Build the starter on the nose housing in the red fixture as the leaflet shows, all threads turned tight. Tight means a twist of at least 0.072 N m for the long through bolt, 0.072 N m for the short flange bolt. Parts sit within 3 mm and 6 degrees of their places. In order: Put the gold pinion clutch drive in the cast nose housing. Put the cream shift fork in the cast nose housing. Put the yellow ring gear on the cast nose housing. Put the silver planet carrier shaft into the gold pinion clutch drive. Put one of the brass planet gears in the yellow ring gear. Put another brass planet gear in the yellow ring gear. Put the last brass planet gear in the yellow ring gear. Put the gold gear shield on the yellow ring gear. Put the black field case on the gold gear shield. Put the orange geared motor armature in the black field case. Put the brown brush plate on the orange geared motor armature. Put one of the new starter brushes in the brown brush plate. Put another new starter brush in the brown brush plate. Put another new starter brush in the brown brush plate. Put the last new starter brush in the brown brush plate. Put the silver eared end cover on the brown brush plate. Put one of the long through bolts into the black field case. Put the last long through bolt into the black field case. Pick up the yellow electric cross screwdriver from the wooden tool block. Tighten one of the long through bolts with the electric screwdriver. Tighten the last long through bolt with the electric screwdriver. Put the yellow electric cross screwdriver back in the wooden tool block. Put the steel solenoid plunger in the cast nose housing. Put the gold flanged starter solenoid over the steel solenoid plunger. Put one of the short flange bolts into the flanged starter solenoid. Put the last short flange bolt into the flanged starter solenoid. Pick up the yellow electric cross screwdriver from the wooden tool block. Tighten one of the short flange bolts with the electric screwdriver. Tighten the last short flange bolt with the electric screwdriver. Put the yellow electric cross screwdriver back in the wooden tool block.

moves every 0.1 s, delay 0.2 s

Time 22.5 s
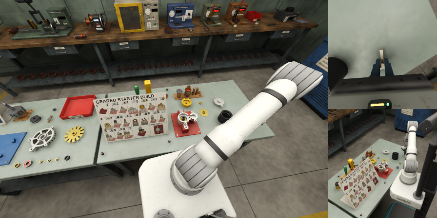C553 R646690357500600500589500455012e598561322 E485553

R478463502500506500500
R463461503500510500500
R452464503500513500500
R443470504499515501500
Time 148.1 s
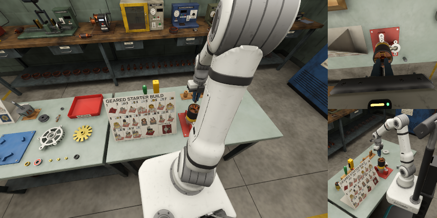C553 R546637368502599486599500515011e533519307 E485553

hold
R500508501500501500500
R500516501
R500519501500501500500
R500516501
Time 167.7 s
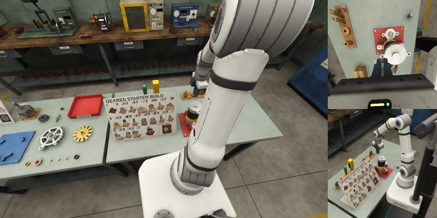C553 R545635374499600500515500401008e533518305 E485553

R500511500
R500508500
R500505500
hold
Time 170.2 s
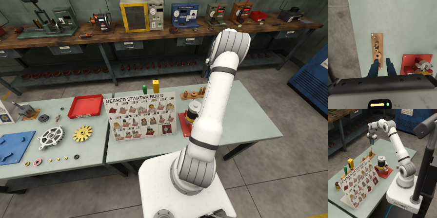C553 R581646431500600500524500403022e554555350 E485553

R503509506
R501503502
hold
hold
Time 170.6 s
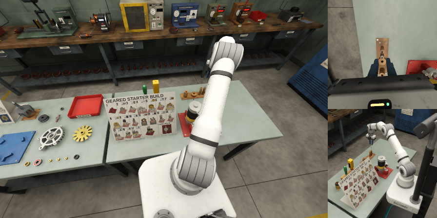C553 R584651436500600500524500403022e556561354 E485553

R500506500
R500513500
R500519499
R500520500
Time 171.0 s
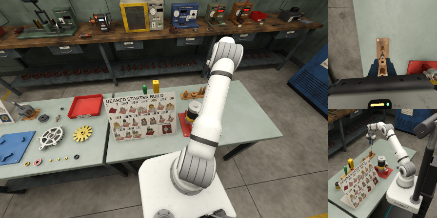C553 R584654436500600501524501403022e556561354 E485553

R500517500500499500500
R500512500
R500506500
hold
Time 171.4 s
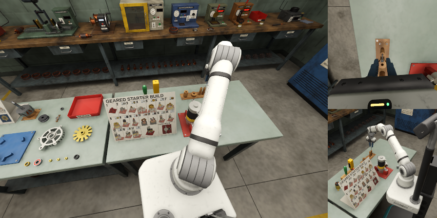C553 R584661436500600500525500403022e557564356 E485553

hold
R500500500500500500478
hold
hold
hold
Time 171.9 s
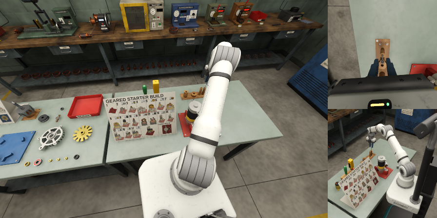C553 R584661436500600500525500403013e557565356 E485553

hold
hold
R500498499
R500491500
R500484500
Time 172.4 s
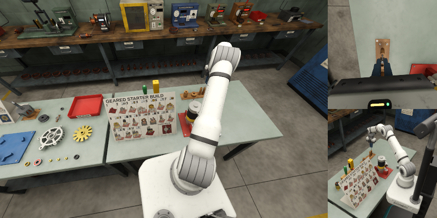C553 R584661436500600500525500403008e557565356 E485553

R500478500
R500475499
R500474500
R500474500
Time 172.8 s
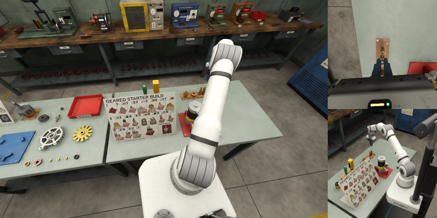C553 R584654436500600500525500403008e556561354 E485553

R500474500
R500472499
R499467497
R497463492
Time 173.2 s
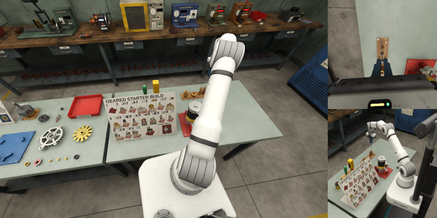C553 R584643436500600500525500403008e556557352 E485553

R491461478500501500500
R484464462500502500500
R479467451
R478470447499502500500
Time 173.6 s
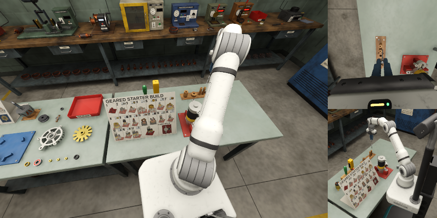C553 R580627425500600501524501403008e552545343 E485553

R478474446
R478475446499502500500
R477476445
R477477445499502500500
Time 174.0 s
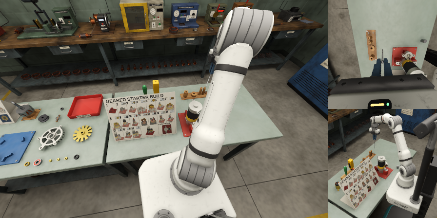C553 R572617407501600501522501402008e544528323 E485553

R477478445499502501500
R478479444499502501500
R477480444
R477482444499502500500
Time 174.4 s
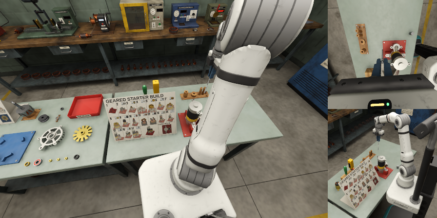C553 R563609384500600501519501402008e537517301 E485553

R477484445
R478487447500502500500
R481491454
R485495463499501501500
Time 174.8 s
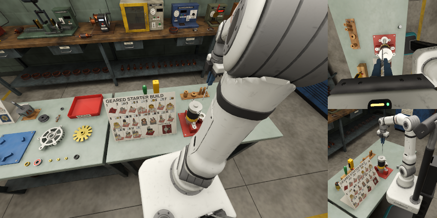C553 R554602362501600501517501401008e529513278 E485553

R490501475499501501500
R494505485
R497505492
hold
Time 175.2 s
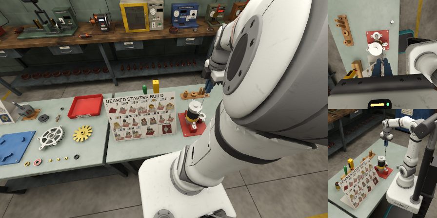C553 R550602351500600501516501401008e525513267 E485553

hold
R500500501
hold
R499504501
R499511501
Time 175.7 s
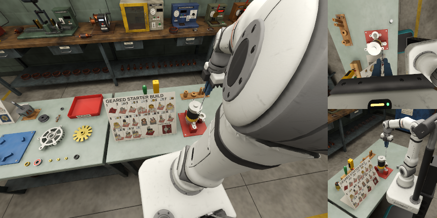C553 R549603350500600501516501401008e525513266 E485553

R499517500
R499517500
R500515500
R500512500
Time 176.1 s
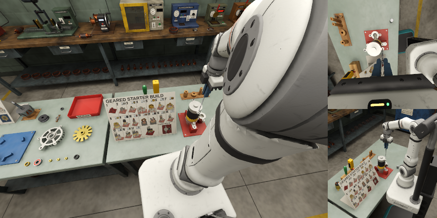C553 R549608350500600500516500401008e525513268 E485553

R500511500
R500510500
R500514500
R500520500
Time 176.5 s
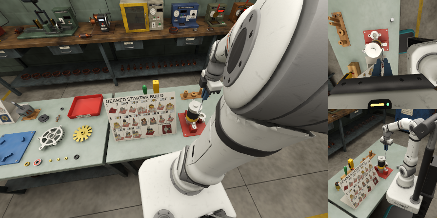C553 R549613350500600501516501401008e526513271 E485553

R500526500
R500529500
R500530500
R500530500
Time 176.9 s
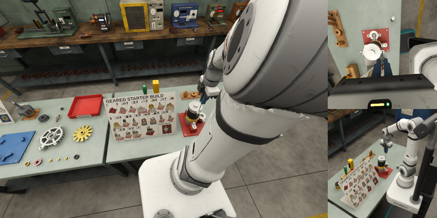C553 R549623350500600500516500401008e528513276 E485553

R500530500
R500529500
R500525500
R500519499
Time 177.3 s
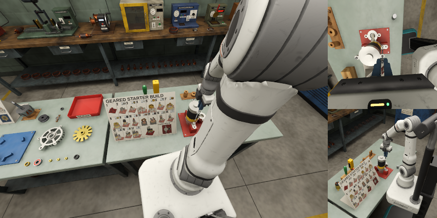C553 R549635350500600500516500401008e530513285 E485553

R500513499
R500509500
R500506500
R500503500
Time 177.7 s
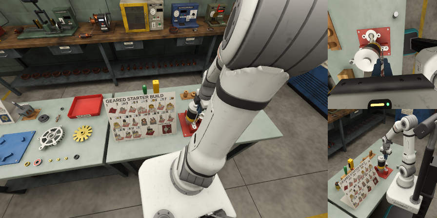C553 R549641350500600501516501401008e532514290 E485553

hold
hold
R500500500500500500510
R500500500500500500508
hold
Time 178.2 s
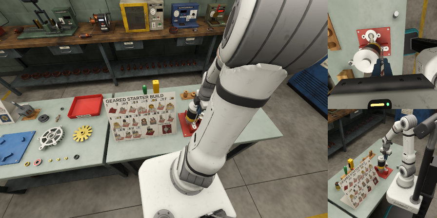C553 R549642350500600501516501401008e532514290 E485553

hold
hold
hold
R500495500
R499487500
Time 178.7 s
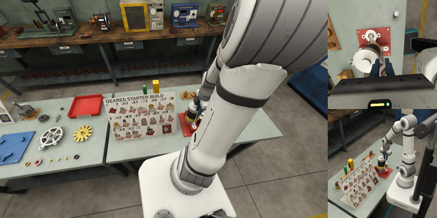C553 R549642350500600501516501401016e532514291 E485553

R494478506
R486472514
R475470526
R465474534
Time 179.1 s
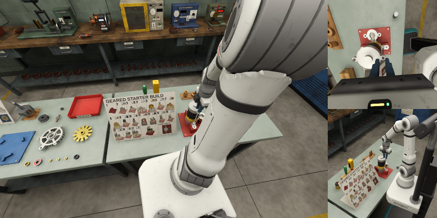C553 R545633354500600501516501401016e530513286 E485553

R459479541
R456484544
R455488545
R454492544
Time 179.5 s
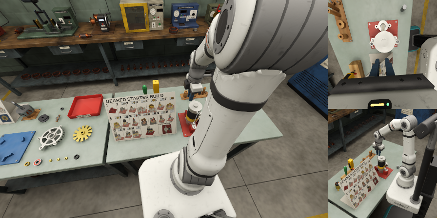C553 R529625370501600500516500401016e528514291 E485553

R455495544
R455497545
R454499546
R454502546
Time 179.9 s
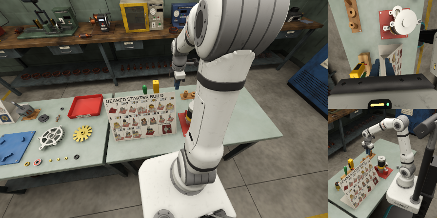C553 R513622385501600500516500401016e523518305 E485553

R455505544500501500500
R457507543
R462510538
R469513532
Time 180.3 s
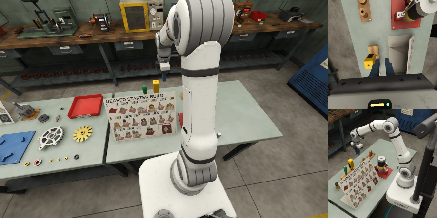C553 R495623403501600500515500401016e515526322 E485553

R478514523
R486514514
R493511506
hold
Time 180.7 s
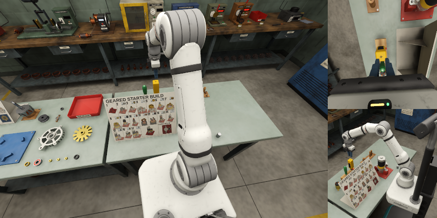C553 R484629413501600500515500401016e510533332 E485553

hold
hold
hold
hold
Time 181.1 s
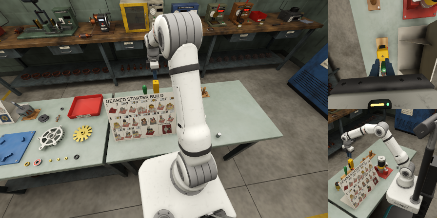C553 R484630413501600500515500401016e509534332 E485553

R501505500500500500540
R501510500500500501540
R501513500500500501540
R501513499500500500538
R502513499
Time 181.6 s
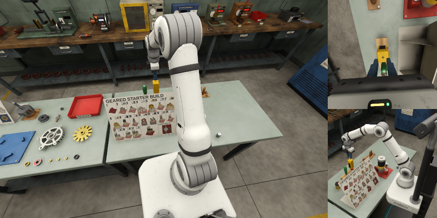C553 R484633413500600500515500401033e509535333 E485553

R501514499
R501518500
R500523500
R500528499
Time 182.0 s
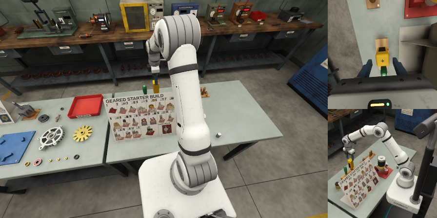C553 R485639413500600500515500401062e509536335 E485553

R500529499
R500524500
R500517500
R500508500
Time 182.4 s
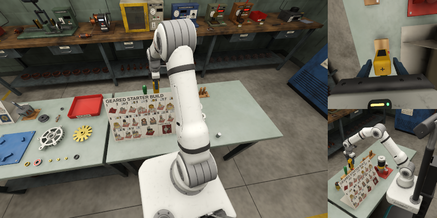C553 R485650413500600500515500401062e508540339 E485553

hold
hold
R500500500500499500460
R500500500500499500460
R500500500500500500460
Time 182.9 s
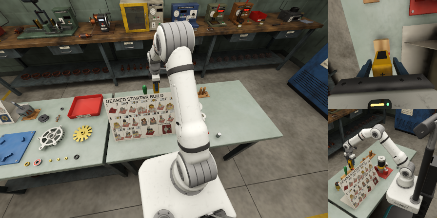C553 R485652413500600500515500401062e507541340 E485553

R500500499500500500460
R500500499500500500460
R500500500500500500490
R500498500499500500490
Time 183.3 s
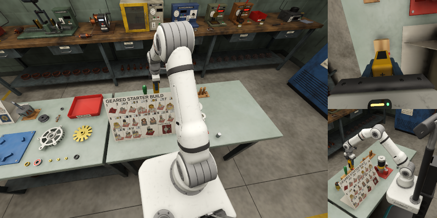C553 R485652413500600500516500401042e507541340 E485553

R500492500499500500490
R500484500
R500476499
R501474499
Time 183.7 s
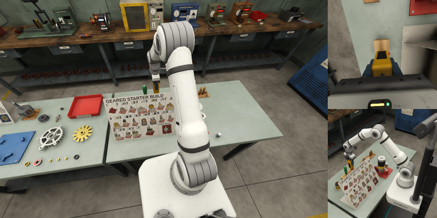C553 R485650413500600499516499401042e508540339 E485553

R500472500
R500472500
R501469499
R504466497
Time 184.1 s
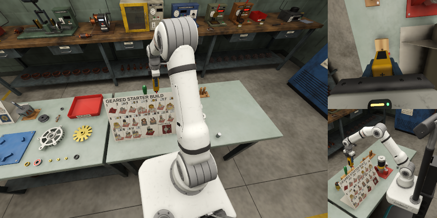C553 R485640413500600500515500401042e509536336 E485553

R515462491
R527460483
R537460476
R541461473
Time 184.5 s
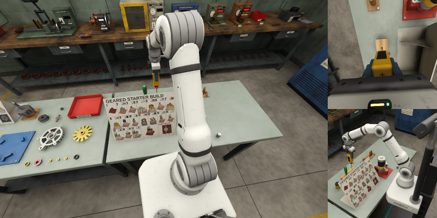C553 R489628411500600500516499401042e513530328 E485553

R544464471
R545466471500500500500
R546468470
R546469470
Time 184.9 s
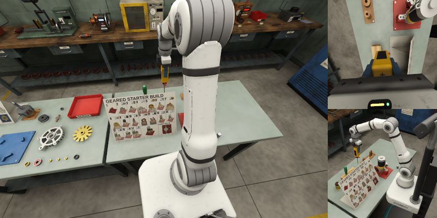C553 R505613400500600500516500401042e521521313 E485553

R547470469
R547471469
R547474470
R545477471
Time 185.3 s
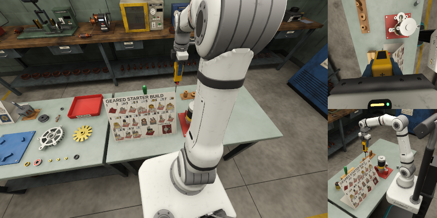C553 R526599387499600500516500401042e527516297 E485553

R539483475
R532489479
R523498486
R515503491
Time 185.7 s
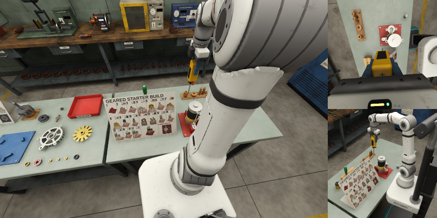C553 R540593377499600500516500401042e529514287 E485553

R507504495
hold
R500499500
hold
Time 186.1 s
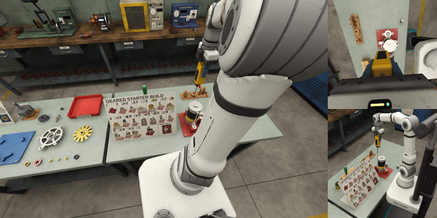C553 R546594374500600500516500401042e529513285 E485553

hold
R500504500
R500509500
R501512500
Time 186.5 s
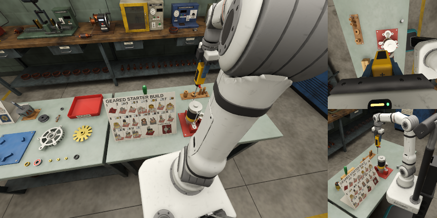C553 R546594374500600500516500401042e529513286 E485553

R501511500
R500508499
R500505499
R500504500
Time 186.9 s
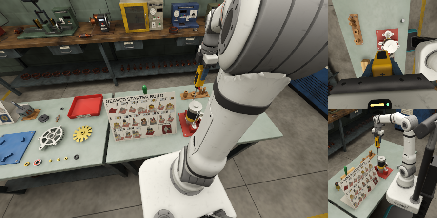C553 R546599374500600500516500401042e530514287 E485553

R500504500
R500505500
R500506500
hold
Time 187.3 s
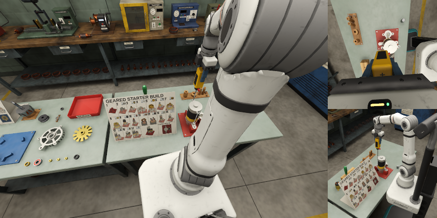C553 R546600374500600500516500401042e530514288 E485553

hold
hold
hold
hold
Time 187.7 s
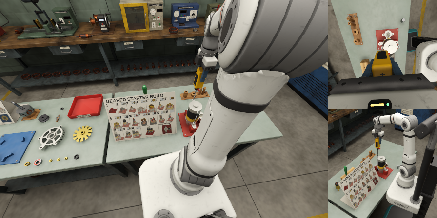C553 R546600374500600500516500401042e530514288 E485553

R500506501
hold
hold
R500506500
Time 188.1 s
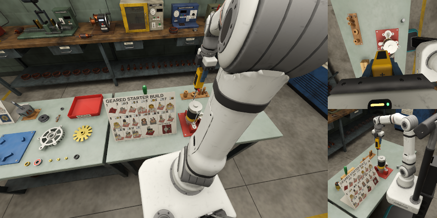C553 R546600374500600500516500401042e530514288 E485553

hold
R500506500
hold
R500506501
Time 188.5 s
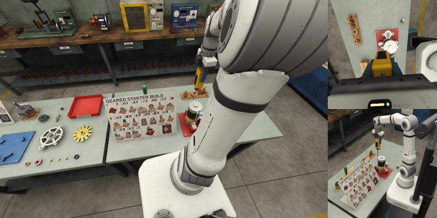C553 R546601374500600500516500401042e530514288 E485553

hold
hold
hold
R500506500
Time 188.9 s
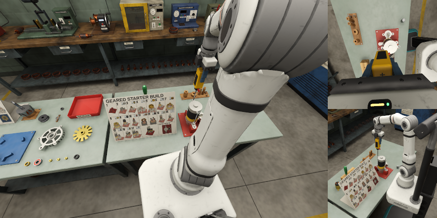C553 R546601374500600500516500401042e530514288 E485553

hold
hold
hold
hold
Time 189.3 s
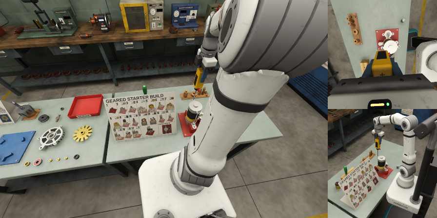C553 R546601374500600500516500401042e530514288 E485553

hold
R500506501
hold
hold
